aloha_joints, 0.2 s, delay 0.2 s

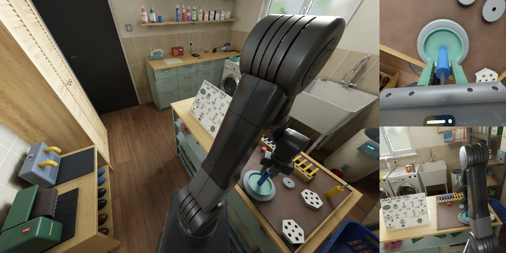R joints 47 26 110 0 44 -25, 260 -306 135, 0 0 -100, -37 -93 0, 32. Torso joints 525. Base. Camera -87 10 712, 73 10 -68, 13 -99 0
[0.812, 0.457, 1.918, 0.005, 0.765, -0.436, 0.29, 0.525, 0.000, 0.000, 0.000]

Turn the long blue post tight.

[0.811, 0.457, 1.918, 0.000, 0.763, -1.403, 0.29, 0.525, 0.000, 0.000, 0.000]
